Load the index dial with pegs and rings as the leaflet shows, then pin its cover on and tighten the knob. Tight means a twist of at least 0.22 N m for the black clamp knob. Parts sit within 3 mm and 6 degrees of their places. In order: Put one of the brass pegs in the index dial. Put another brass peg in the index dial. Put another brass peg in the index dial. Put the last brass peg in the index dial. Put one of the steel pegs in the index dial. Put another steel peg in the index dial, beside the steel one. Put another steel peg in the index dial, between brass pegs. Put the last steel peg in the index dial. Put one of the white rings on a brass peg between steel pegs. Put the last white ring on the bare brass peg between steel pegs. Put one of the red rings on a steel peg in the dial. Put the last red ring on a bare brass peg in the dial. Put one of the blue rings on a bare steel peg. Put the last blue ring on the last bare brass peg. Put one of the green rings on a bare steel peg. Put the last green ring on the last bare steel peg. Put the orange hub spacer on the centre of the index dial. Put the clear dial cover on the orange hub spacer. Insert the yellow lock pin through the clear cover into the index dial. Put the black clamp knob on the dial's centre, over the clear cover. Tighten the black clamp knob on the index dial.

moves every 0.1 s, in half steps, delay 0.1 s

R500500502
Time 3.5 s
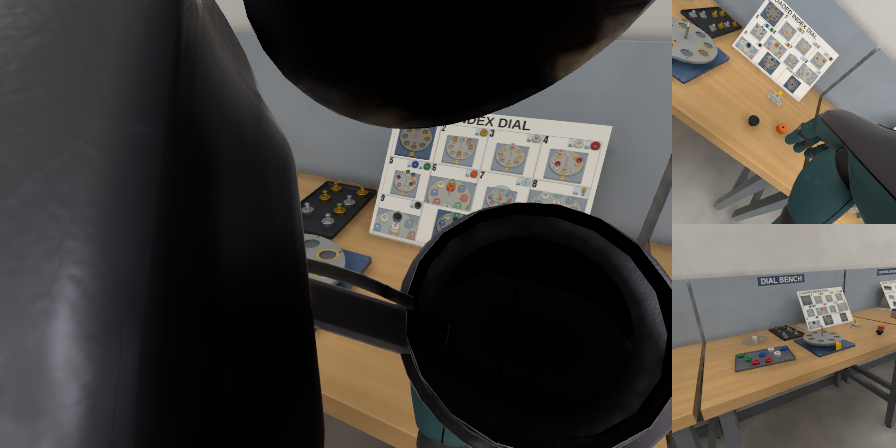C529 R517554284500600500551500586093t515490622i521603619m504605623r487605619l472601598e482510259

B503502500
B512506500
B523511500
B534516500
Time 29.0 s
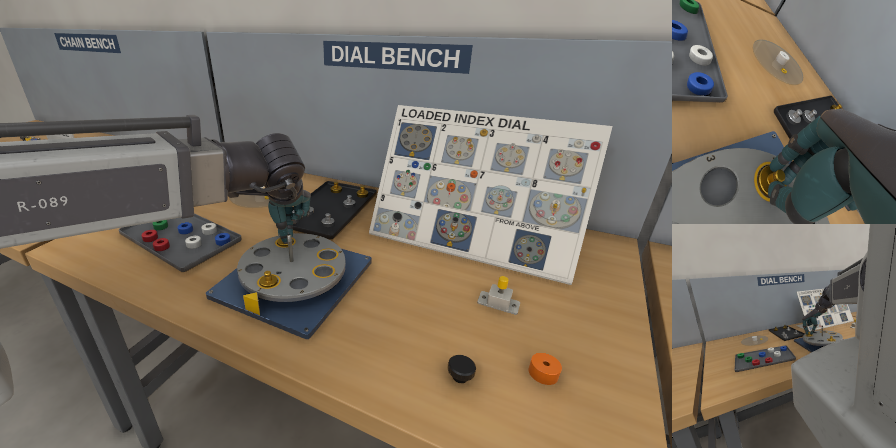C529 R473608428500600500497500600006t514538621i524561622m506557623r493529565l483531557e457555386

Rt501494500i500506500m500508500r500500503l500500503
Rm500509500r499501505l499500505
Rt501496501i500503501m500506500r499501505l499501510
Rt500498501i500499501m500501500l499501506
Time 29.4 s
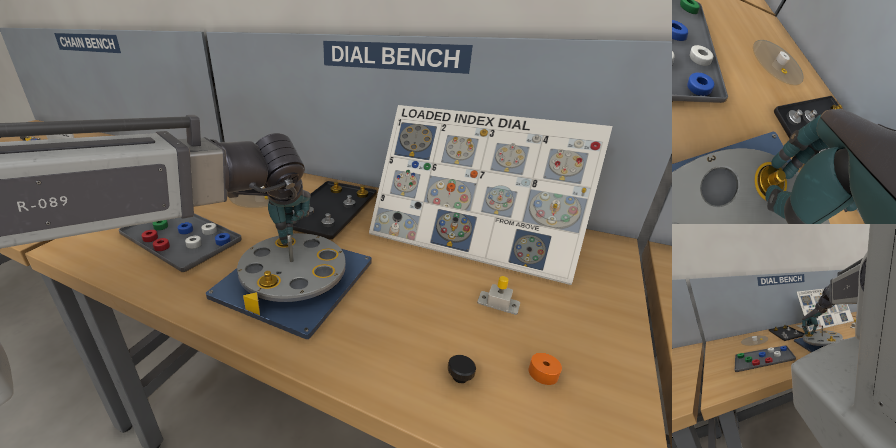C529 R472608428500600500497500600018t515532621i524566622m506565623r492529569l483531560e457555386

Rr500501503
Rr500501503l500501502
Rl500501503
Rr499501503
R500496502r499501503
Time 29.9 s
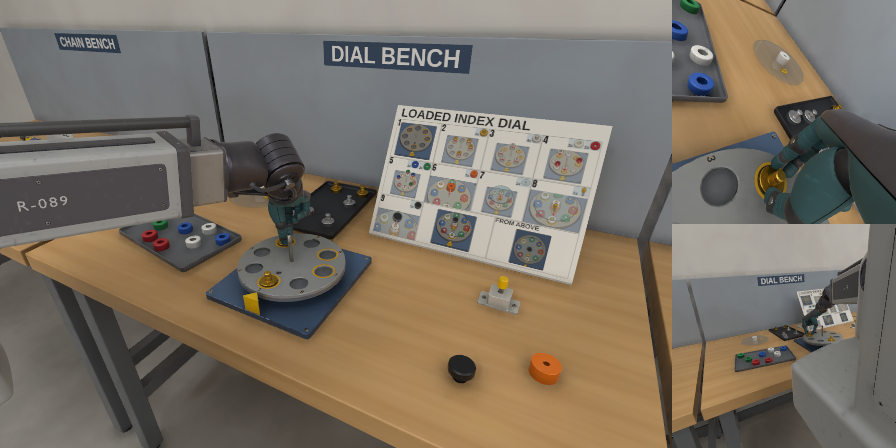C529 R472608428500600500497500600019t515531622i524565623m506565623r492530574l482532567e457555386

R500478502l500500502
R503460506500502500500t500498500i500501500m500501500r500500502
R517458528500508500500
R534468552500516500500l501500501
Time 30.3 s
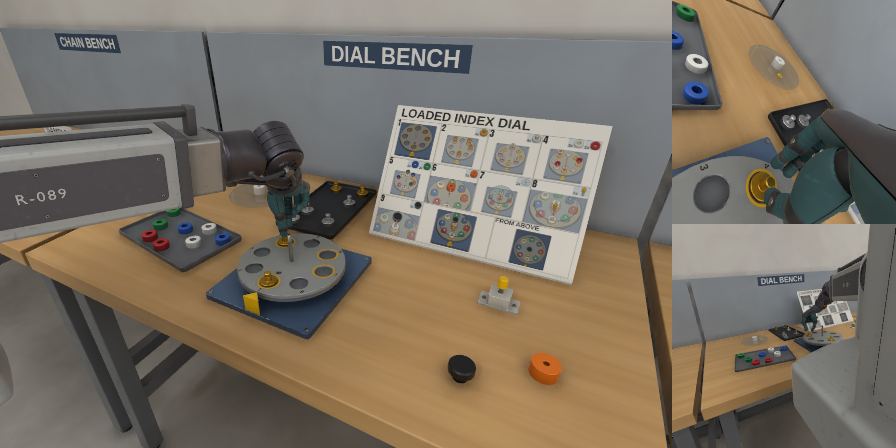C529 R473602429500600500498500600020t515530622i524565623m506565623r491531577l481532569e457551386

R546480572500522500500l501500502
R550490585500526500500
R552496589500526500500
R554500589500526500500
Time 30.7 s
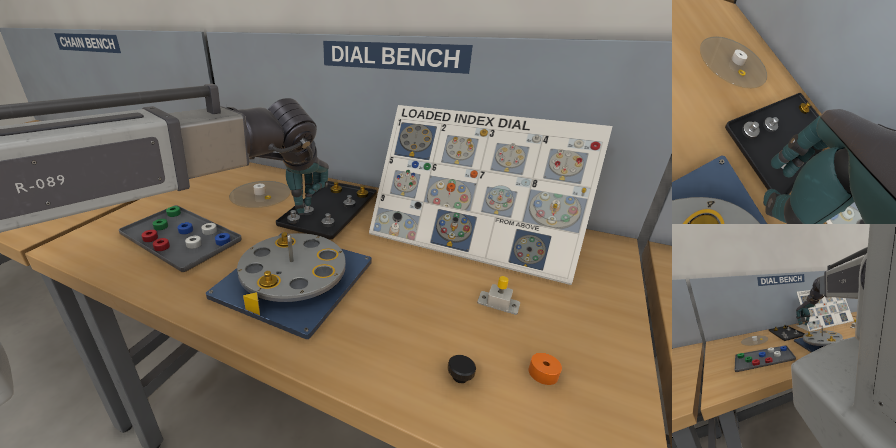C529 R483598445500600499515501599021t515529622i524566623m506566623r491531578l482532570e463547399

R554504587502528498500
R554508587502528498500
R552510589500526498500
R552510589500526498500
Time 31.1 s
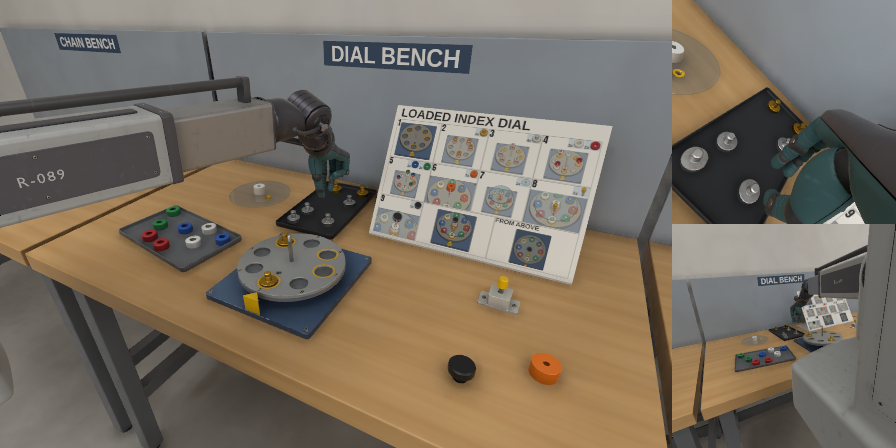C529 R493598462499600499532501595021t515529622i524566623m506566623r491531578l482532570e470547417

R552512589502528498500
R554514587502528498500
R552516587500526498500
R552518585500526498500
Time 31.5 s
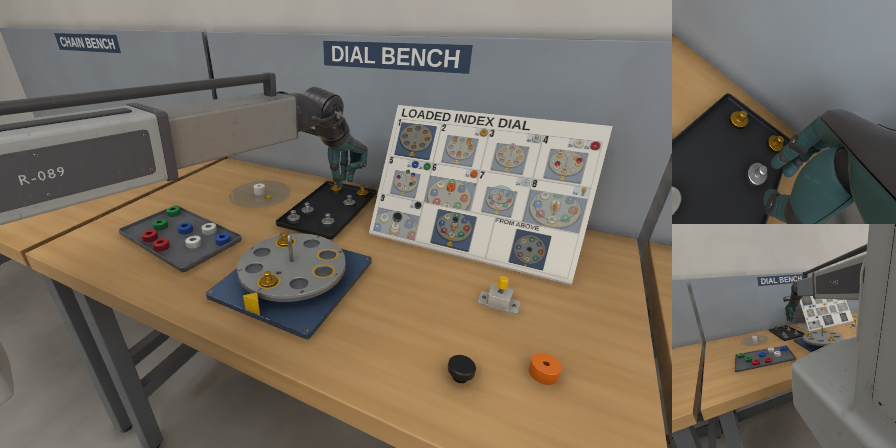C529 R505601483499600499553501585021t515529622i524566623m506566623r491531578l482532570e477550437

R548520582500526498500
R545522574500524500500
R530526550502516500500
R515528526502508498500
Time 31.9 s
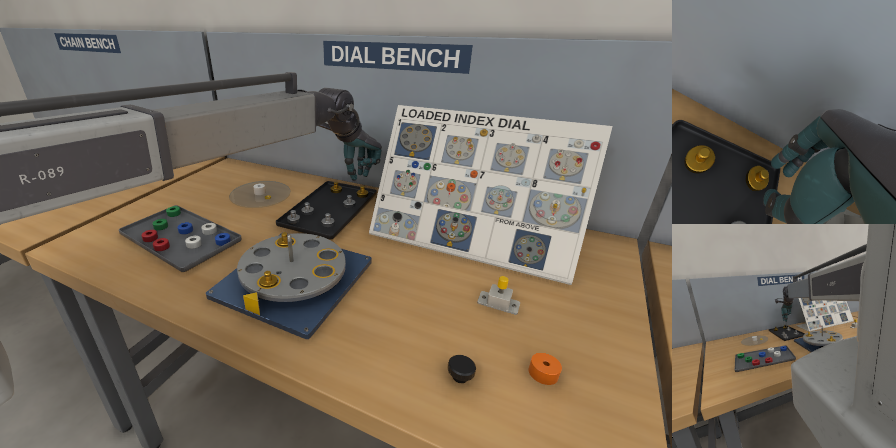C529 R514604499499600499566501575021t515529622i524566623m506566623r491531578l482532570e484553457

R505518509
hold
hold
hold
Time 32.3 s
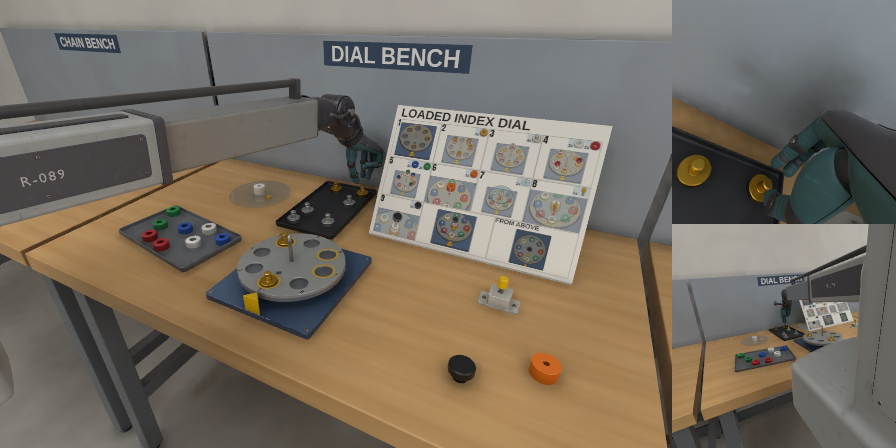C529 R516608502500600500568500573021t515529622i524566623m506566623r491531578l482532570e485556460

R502510498
R502518496
R502526498
R502530500
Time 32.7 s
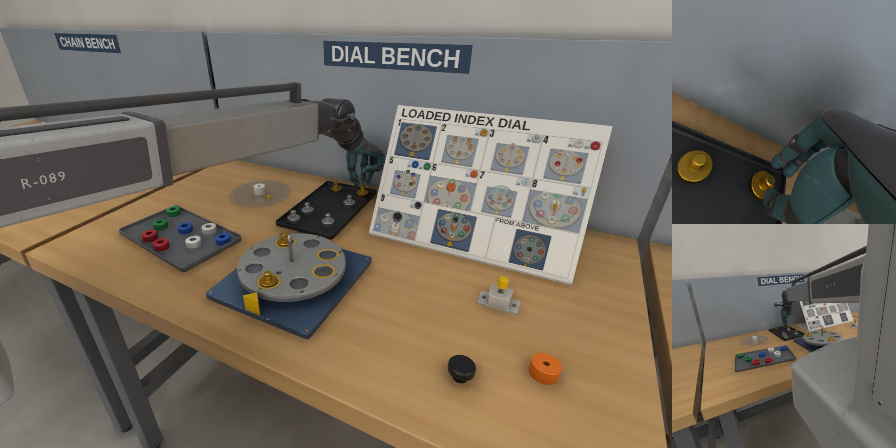C529 R516611502500600500568500573021t515529622i524566623m506566623r491531578l482532570e485558460

R500526500
R500520498
R500512500
hold
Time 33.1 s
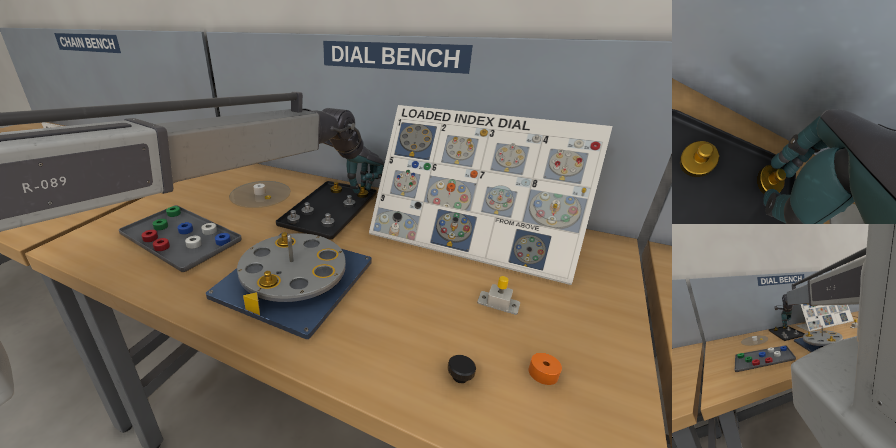C529 R517616502500600500568500573021t515529622i524566623m506566623r491531578l482532570e485563460

hold
Rt500502500i500496499m500499500
Rt500506500i500493499m500496500
hold
Rt500505500m500496500
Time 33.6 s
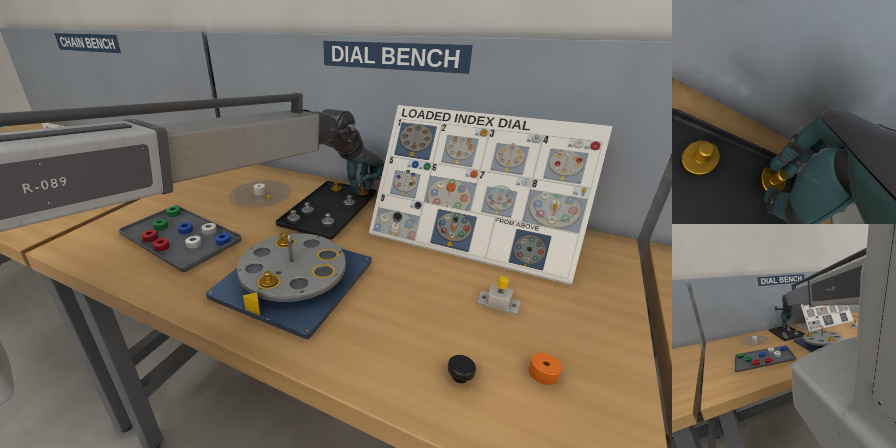C529 R516616502500600500568500573015t515532622i524561623m506563623r491531578l482532570e485564460

Rt500504500i500497499m500496500
Rt500504500i500495499m500496500
Rt500504500i500497499m500495500
Rt500500499i500504501m500501500
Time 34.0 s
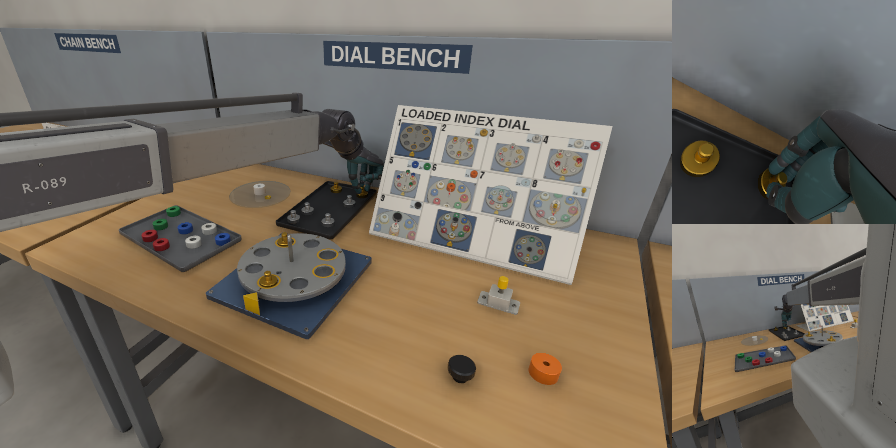C529 R517616502500600500568500573007t515537622i524557622m506560623r491531578l482532570e485564460

Rt501506498i499504501m500498499r500500499
Rt501511495i499501500m499495497r500499496l501499497
Rt501508497i499499500m500495498
R502492500t500504498r500499496l502499496
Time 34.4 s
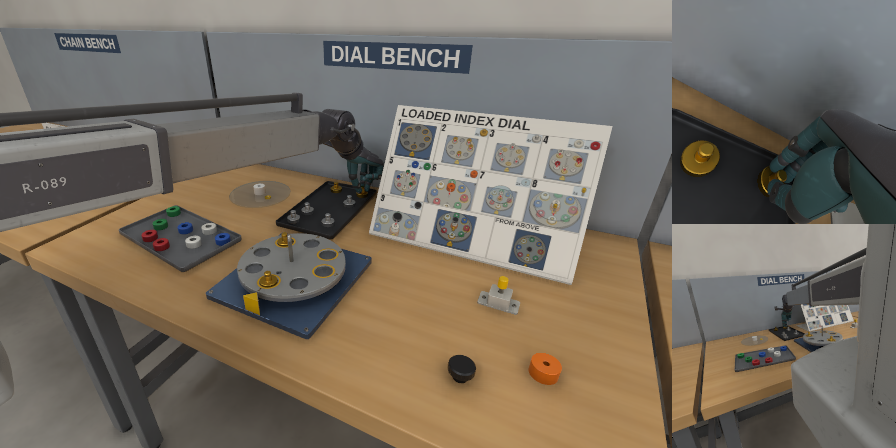C529 R517616502500600500568500573005t515539621i524560622m506559623r491531578l482532569e485564460

R502484500t500505498i499496499r500499496l502499496
R500474498t500506498i499495499m499496498r500499496l501500496
R500468498r500499496l501499496
R500466500t500508497m500496498r500499496l501499496
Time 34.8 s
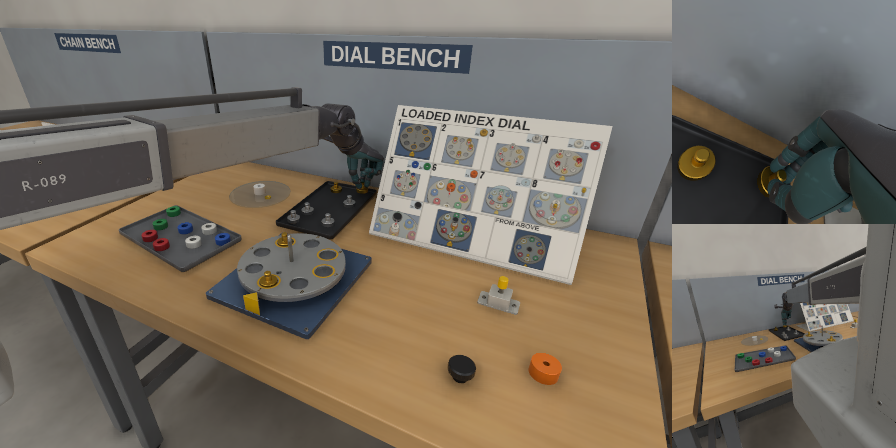C529 R517612502500600500568500573004t516540621i523560622m506558622r492530573l483531563e485561460

R500468500t500509497i499495499r500499496l501500497
R500482500t500511496m500495498r500499496
Ri499495499r500499496l500501499
Rr500500496l500501498
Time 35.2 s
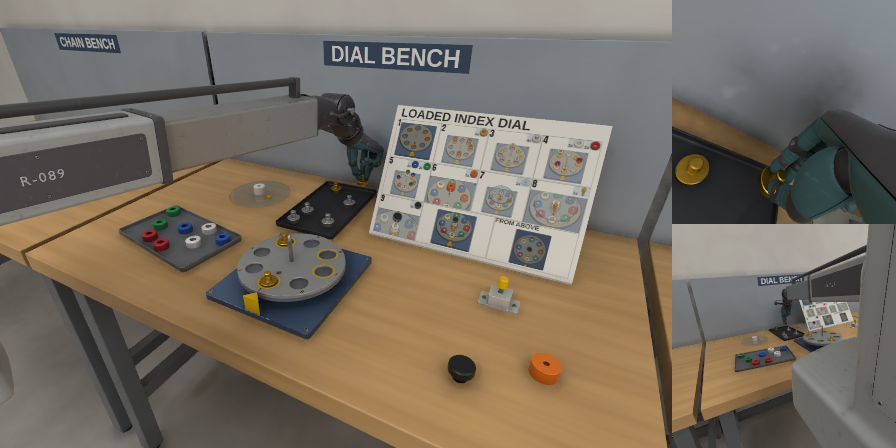C529 R516607502500600500568500573003t515540621i523560622m506558622r492528569l484530559e485556460

Rm500494498r500500496
R500496498
R497484490
R489474476i499494498r500500497
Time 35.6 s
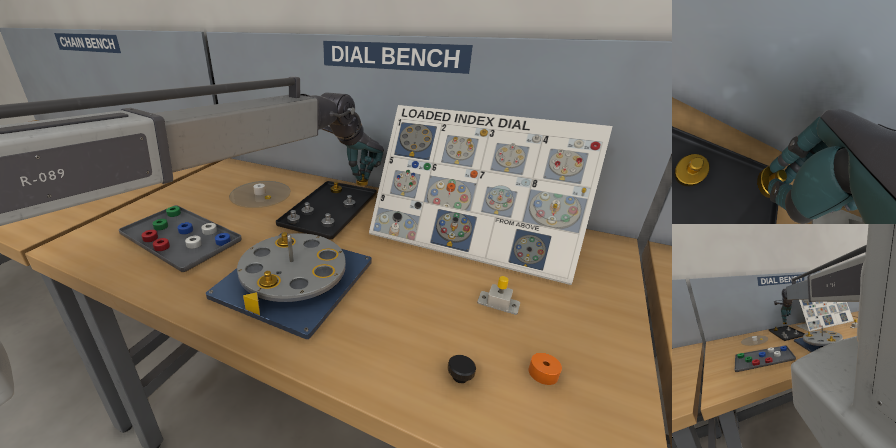C529 R516607502500600500568500573003t515540621i523560622m506557622r492528566l483531557e485556460

R476476449500496500500
R463482421500494500500
R457486404500494500500
R458488398500494500500
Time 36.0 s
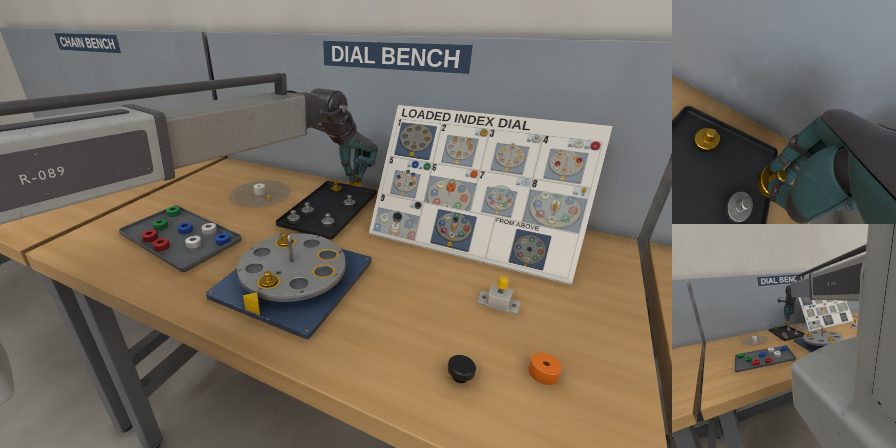C529 R511603491500600500567500574003t515540621i523560622m506557622r492528565l483531556e480552449

R460492394498492502500
R460494394498492502500
R465494393500492502500
R467496393500490502500
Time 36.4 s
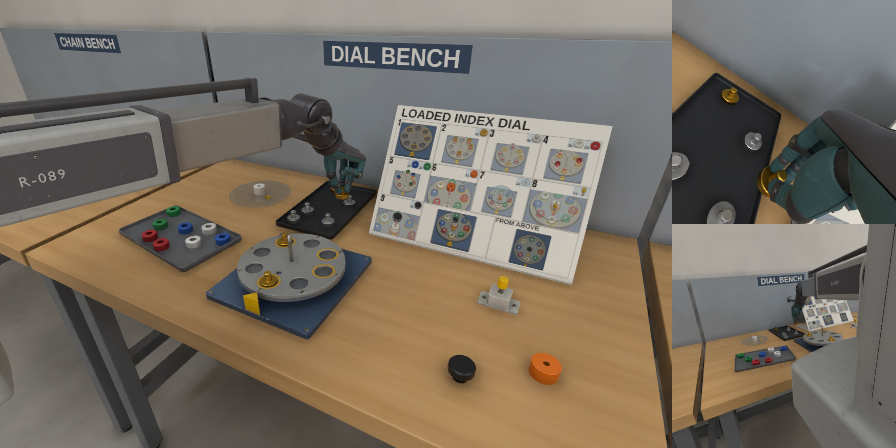C529 R502601468500600500563500578003t515540621i523559622m506557622r492528565l483531556e471550426

R471498392498490500500
R473498392498490500500t499510496r500501498
R477498390498490502500
R483500391498490502500
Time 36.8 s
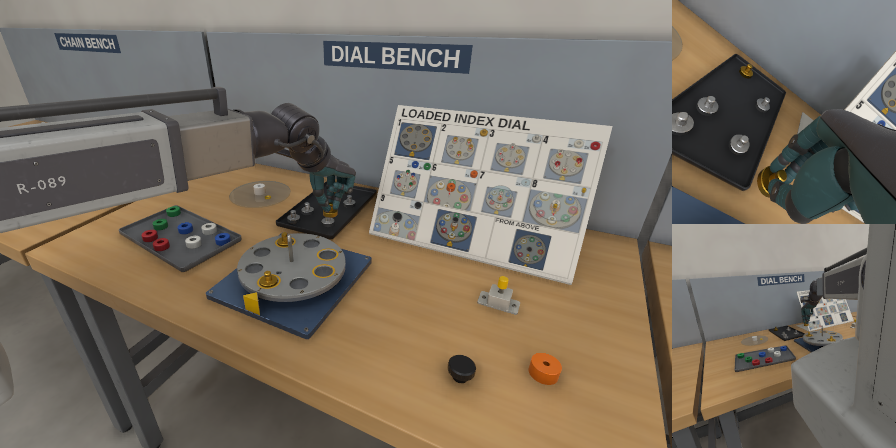C529 R495600442501600500556499583003t515540621i523559622m506557622r492528565l483531556e464549403

R493504390500488502500
R500508397500488502500
R505518426498490502500
R509526457498494500500
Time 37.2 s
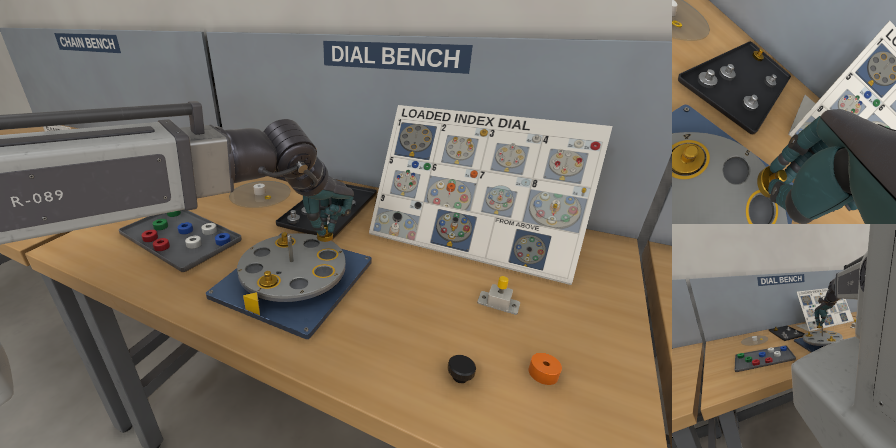C529 R493601419500600501549499587003t515540621i523559622m506557622r492529564l483531556e462549382

R508520481
hold
hold
hold
hold
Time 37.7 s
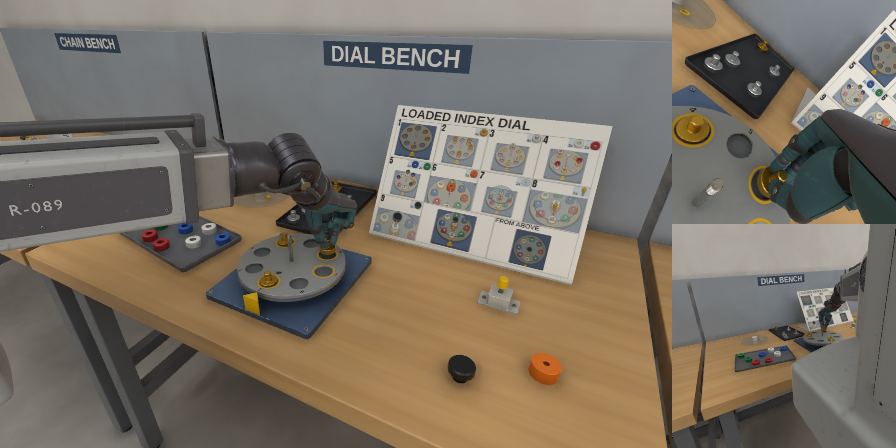C529 R494604415500600500547500588003t515540621i523559622m506557622r492529564l483531556e463552377

R500504502
R500508502
R500512502
R500514502
R500514500
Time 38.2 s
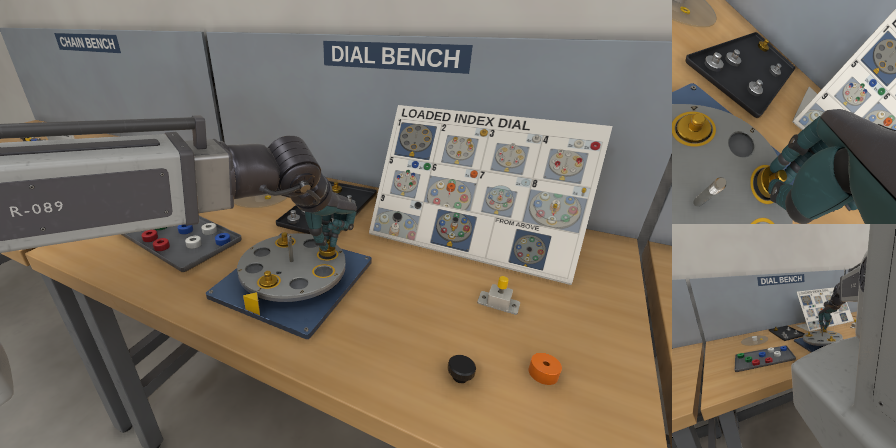C529 R494605415500600500547500588003t515540621i523559622m506557622r492529564l483531556e463553377

R500512500
hold
Rt499509497m500493497
hold
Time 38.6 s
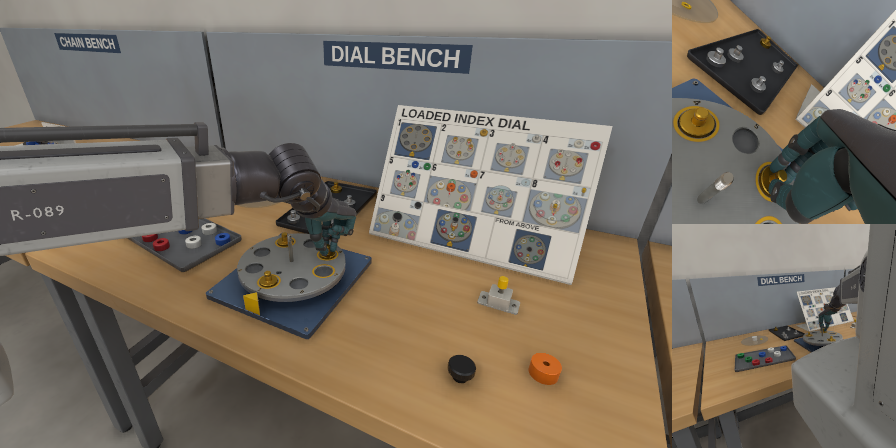C529 R494608415500600500547500588003t515540621i523559622m506558622r492529564l483531556e463555377

hold
Rt500505498i500497499m500497498r500500499
Rt500500499i500501500m499500500r500499500l501500500
R502498502m500501500r499500500l499500500
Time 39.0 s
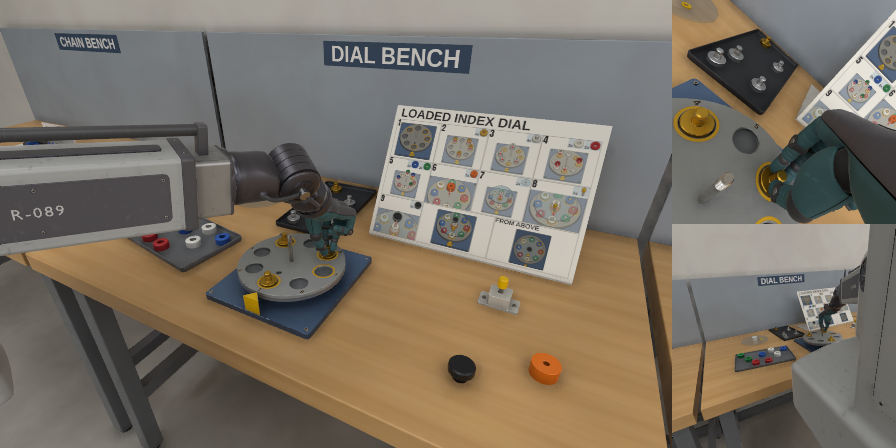C529 R494608415500600500547500588003t514540622i523559622m506557622r492529564l483531556e463555377

Rt500499500m500501500r500500499l499500500
Ri500501500m500501500r500501500l500500501
Rt500499500i500501500m500501500l501500500
Rt500496500i500504500m500504500
Rt500497500i500503500
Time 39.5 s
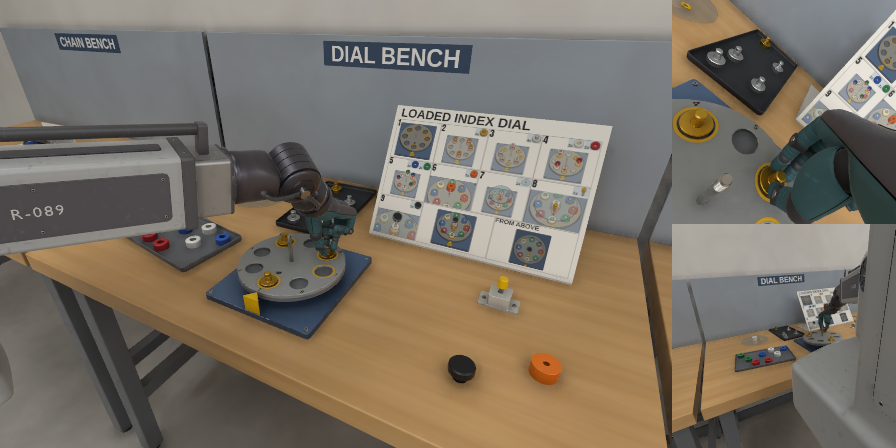C529 R494608416500600500547500588008t514538622i524562622m506559623r492529565l483531556e463555377

Rt500496500i500503500m500504500r500500502l500500502
R500498500t501496500i500502500r499501505l500500508
R500478502r499501506l500499508
R501458510t501496500i500503501m500502500l499501507
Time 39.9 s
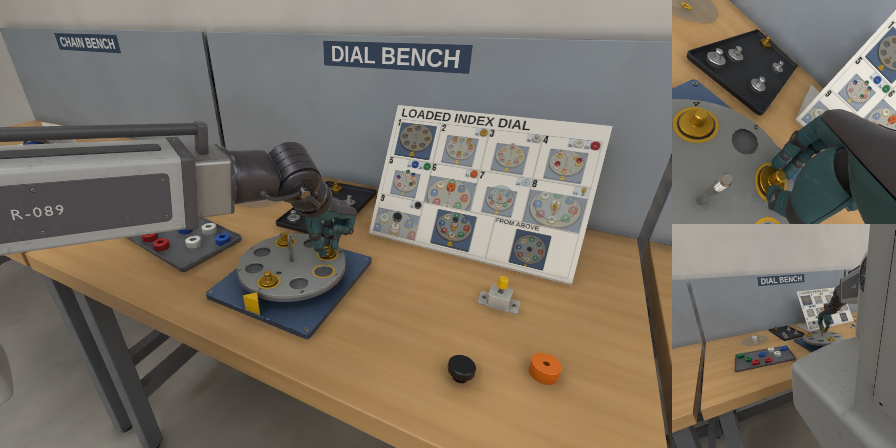C529 R494608415500600500547500588016t514533621i523565622m506564623r492529567l483531559e463555377

R503458539i500502501r500501503l500500503
R506468571i500500501r500501503l500501502
R507480595i500498500r500501503l500501502
R507490608r500501503l500501502
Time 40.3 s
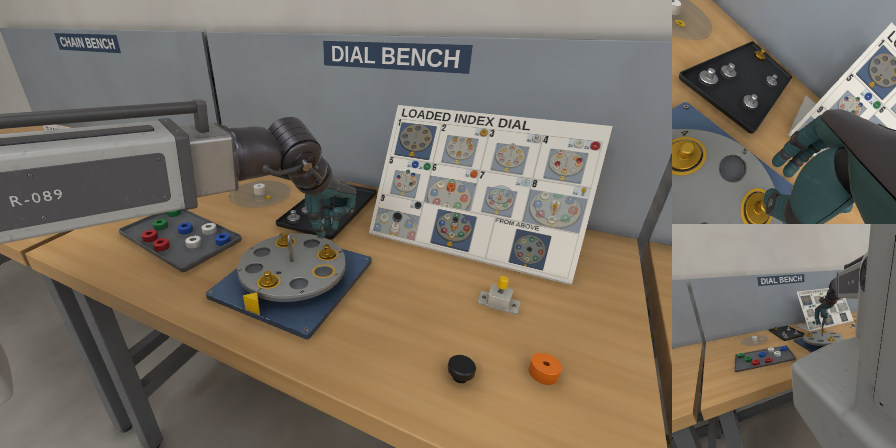C529 R494599423500600500547500588022t515529621i524568623m506566623r492531573l482531565e464548384

R507498610l500501502
R507502610r500500503l500501505
R507504610
R507506612
